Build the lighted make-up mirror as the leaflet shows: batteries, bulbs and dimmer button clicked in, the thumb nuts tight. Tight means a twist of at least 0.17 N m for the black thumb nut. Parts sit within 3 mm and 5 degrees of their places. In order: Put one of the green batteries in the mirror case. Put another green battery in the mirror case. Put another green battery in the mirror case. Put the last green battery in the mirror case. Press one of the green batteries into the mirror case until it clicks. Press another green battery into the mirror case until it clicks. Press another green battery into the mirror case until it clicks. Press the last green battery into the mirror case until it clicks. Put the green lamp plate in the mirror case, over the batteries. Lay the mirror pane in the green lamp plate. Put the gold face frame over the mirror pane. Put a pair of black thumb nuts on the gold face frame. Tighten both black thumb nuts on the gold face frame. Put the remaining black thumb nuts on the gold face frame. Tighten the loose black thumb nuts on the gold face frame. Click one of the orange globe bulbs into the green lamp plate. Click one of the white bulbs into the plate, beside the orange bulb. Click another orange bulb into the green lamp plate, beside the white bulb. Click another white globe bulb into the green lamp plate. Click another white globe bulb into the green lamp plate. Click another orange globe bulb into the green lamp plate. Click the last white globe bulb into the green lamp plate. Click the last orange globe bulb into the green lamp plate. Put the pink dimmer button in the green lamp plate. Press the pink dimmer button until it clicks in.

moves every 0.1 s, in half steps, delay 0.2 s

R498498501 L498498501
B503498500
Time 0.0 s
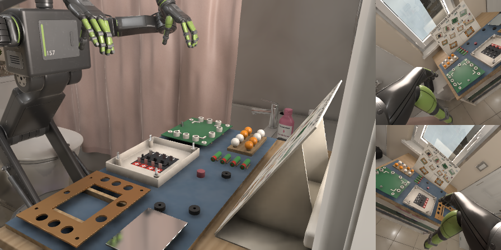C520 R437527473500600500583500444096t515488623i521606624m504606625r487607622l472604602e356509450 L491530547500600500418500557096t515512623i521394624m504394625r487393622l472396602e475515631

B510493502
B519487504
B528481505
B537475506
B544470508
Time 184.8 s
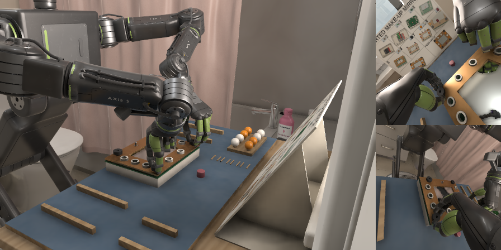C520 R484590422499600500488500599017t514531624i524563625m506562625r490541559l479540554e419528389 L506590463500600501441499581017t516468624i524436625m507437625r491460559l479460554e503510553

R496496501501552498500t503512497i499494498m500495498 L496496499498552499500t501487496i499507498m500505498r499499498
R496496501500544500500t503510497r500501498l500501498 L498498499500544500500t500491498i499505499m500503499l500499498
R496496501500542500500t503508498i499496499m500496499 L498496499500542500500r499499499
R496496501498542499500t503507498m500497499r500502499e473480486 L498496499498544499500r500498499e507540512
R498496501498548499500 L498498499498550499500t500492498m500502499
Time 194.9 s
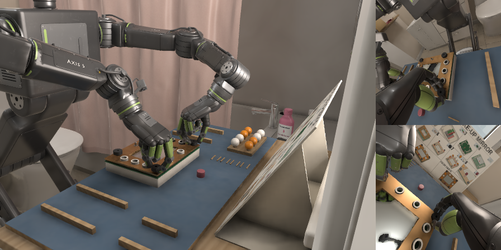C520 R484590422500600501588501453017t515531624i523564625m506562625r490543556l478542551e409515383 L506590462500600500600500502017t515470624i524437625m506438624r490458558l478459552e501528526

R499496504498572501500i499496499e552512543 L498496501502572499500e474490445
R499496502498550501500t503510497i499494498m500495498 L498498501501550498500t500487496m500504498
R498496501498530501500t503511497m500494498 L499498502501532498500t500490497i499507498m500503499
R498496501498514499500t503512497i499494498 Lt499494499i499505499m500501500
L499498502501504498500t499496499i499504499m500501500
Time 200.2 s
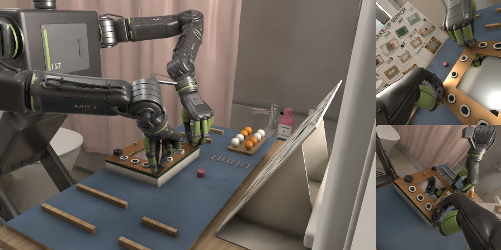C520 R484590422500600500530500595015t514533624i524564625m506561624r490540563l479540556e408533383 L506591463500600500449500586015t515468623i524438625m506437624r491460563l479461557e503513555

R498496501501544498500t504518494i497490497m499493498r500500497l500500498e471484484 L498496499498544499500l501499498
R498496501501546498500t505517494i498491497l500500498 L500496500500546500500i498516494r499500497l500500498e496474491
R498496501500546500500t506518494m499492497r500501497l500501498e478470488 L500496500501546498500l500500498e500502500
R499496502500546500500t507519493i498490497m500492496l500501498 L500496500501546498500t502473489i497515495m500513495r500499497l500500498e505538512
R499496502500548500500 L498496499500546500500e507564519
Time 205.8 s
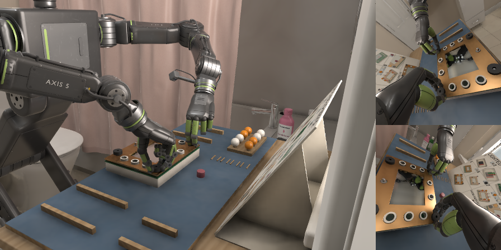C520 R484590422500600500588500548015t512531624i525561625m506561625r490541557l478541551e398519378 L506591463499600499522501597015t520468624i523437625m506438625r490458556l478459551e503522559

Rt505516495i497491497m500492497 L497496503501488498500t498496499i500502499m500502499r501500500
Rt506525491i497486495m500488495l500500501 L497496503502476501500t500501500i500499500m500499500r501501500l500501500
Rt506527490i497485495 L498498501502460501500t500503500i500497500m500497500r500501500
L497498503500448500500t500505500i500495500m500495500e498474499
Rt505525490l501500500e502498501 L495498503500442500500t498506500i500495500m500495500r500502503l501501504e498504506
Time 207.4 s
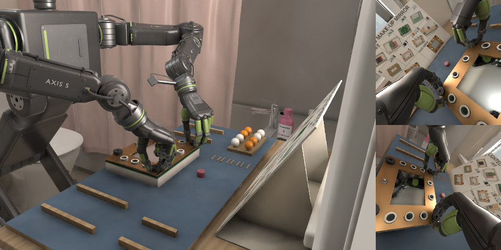C520 R484590422500600500588500548014t516532624i524561626m505561625r490543556l478542551e398519378 L506591463500600499442500581029t515475625i523431625m506431625r491460566l479461560e503524558

hold
Rt504521492
Rt504519494i497488496m500492497
Rt504516494i497490496m501493497
Rt503512496i498492497m501495498 Lt500495500i500504500m500504500
Rt501505499i499497499m500498499 Lm500505500
R499498498t500499500i500501500m499501500 Lt500495500i500504500m500505500
Lt500496500i500505500m500505500
Lt500496498i500502499m500502499
Rt500501500 L498500499500502500500t501484495i499507498m500507497r499500498l500500498
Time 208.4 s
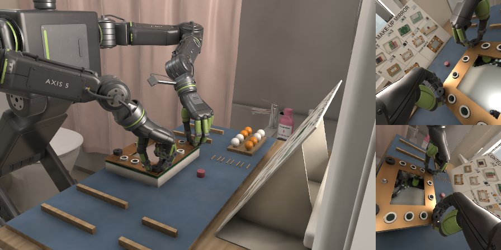C520 R484590422500600500588500548018t516530624i525563626m505562625r490543556l478542551e398519378 L506591463500600499442500581020t516471625i523435625m506435625r491460566l479461560e503524558

Rm500499500 L498500501500504500500t503473489i498512495m499512494r500500497l501500497
Rt500502500i499498500 L498498501500510500500t503470487i498514495m499514493r500500497
L498498499500520500500i498515495m499514494r500500497l501499497
Ri499497500e502502501 L498496499500536500500m500514494r500500497e498480506
Rt500502499 L498498499500552500500t503472488r500500497l500500498
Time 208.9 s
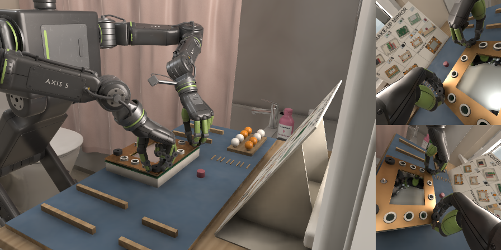C520 R484590422500600500588500548018t516530624i525564626m505562625r489543556l478542551e398519378 L506591463500600500446500584016t515467623i523436625m505437624r490460563l479461557e503524559

L498498499500560500500t502475490i498515495m500512495r500500497l500500498
Rt500503499i500497499 L496496499500562500500t500472488i498517494l500500498
L496498499500560500500r500499498l500499498
L496496499500558500500t496473488l500499498
L494496498500546500500t494474489m501508496r499499499
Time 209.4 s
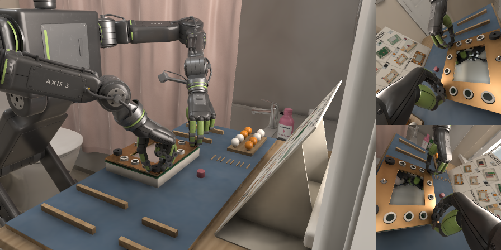C520 R484590422500600500588500548018t516530624i525563626m505562625r490543556l478542551e398519378 L507591463500600500493500600013t521466623i524435625m505441624r490460558l479460553e503519560

Rt500504499 L492496498498532499500t491476490m501507497r499499499
R498498499i498497498 L492496500500518500500t490477490i498516494m501506497l500499499
Lt489478491i498516495m501505498r500499499
L492496500t488480492i498515495r500499499
Rt499502500i498497499m501500500r501498510l501497508 Lt487481492i498514495m501504498r500498499
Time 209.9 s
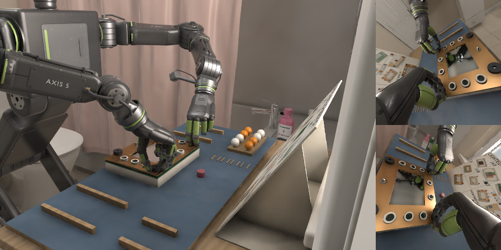C520 R484590422500600500588500548018t516530624i525563625m505562625r490543556l478542551e398519378 L507591463500600500522501597012t523465623i524435625m505442624r490458557l478458551e503524559

R498498499500498500500t500503499i499497499m501499499r500500505l500499504 L492496500500500500500t494486495i498511497m501503498r500499500
R498498499500488500500t500501500i500499500m500499500r499500500l500501500 L492496500500490500500t498495498i499504499m500501499r500501500
R498498499500476500500t500499500i501501500m499501500r499501496l500501497 L492496500500478500500t502500500i500499500m500499500
R498498499500462500500t500497500i500503500m499504500l500501498 L492498500502462501500t501502500i500497500m500497500e499470502
R498498499500448500500t500496500i500504500m500505500r500500498l500501499 L492498500502450501500t501504500i500495500m500495500e499464496
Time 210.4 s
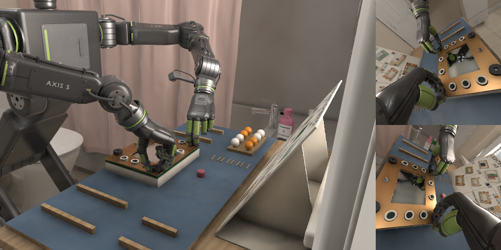C520 R484590422500600500583500556019t516529624i525564625m505562625r489542559l478541554e399520378 L507591463500600499514501599015t522468624i524434625m505440624r490458556l478458551e503522560

R499498502501440498500l500501499 L492498500500442500500t497506500i500494500m501492501r500502503l500502504e499490502
R499498504502436499500t500499500i500502500m500503500l501500499 L493500502500436500500t494507500i500499500m501492501r500501506l500501503e500532506
R501496502501436498500t500499500m500502500r500500502l501498502 L498496501500436500500t494504501m502493501r500501504l501502505
R499500502500440500500t499499500i499501500m501502500r501499505l500499502 L499500502500440500500m501498500r500500503l500500503
R499498502500452500500r500499503l501498505 L500496500499452498500m500501500r500499504l500500503
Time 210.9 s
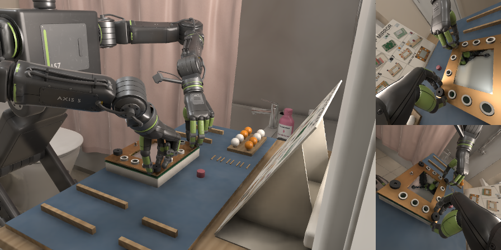C520 R484590422500600500548500588027t516526624i525568625m505568625r489542557l478542552e403527380 L505591463499600500467500594030t518475624i524430625m506431625r490460560l478459554e503521561

R499498502500474500500r500500502 L498498499501472498500t499499500m500502500l500500502
Rr500500502l500500503 Lr500500502
Rl500500502 L498498499500500500500r500500502l501500501
Rr500500502
Rr500500502 L499498502r500500501l500500501
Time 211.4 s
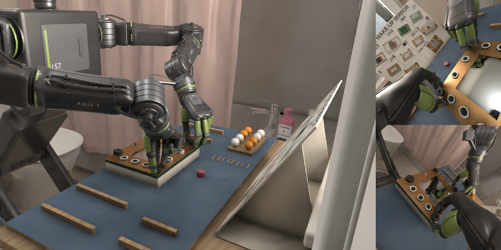C520 R485590422500600501521499598029t515525624i524569625m506569625r490541563l478540558e410530384 L506591463500600500441500581029t515475625i524431625m506431625r490459565l478460558e503524558

Rr500500502l501500501 Ll500501501
hold
R498500499r500499501
Rr500499501
hold
hold
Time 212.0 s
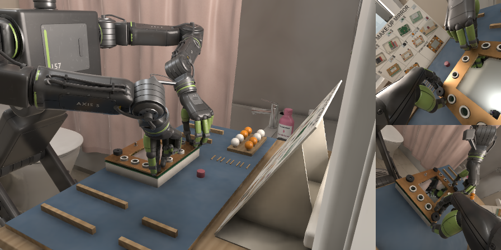C520 R485590422500600500522500598029t515525624i524569625m506569625r490540566l479540559e410530384 L506591463500600500442500581029t515475625i524431625m506431625r490459566l479461559e503524558

Rt500504500i500495500m500495500 Lt500494500i500505500m500505500
hold
Ri500495500m500495500 Lt500495500i500505500m500505500
Rt500503500i500499500m500496500 Lt500499500i500501500m500501500
Rt500503500 L498498501500502500500t501488496i499505498m500505497r500500499l500500499
R498498499500504500500t500501500 L498498501500504500500t502476491i498511496m499511495r500500497l501500497
R498498499500512500500t501510497i499492498m500495498r500500499l500500499 L498498501500510500500t503470487i497515495m499515494
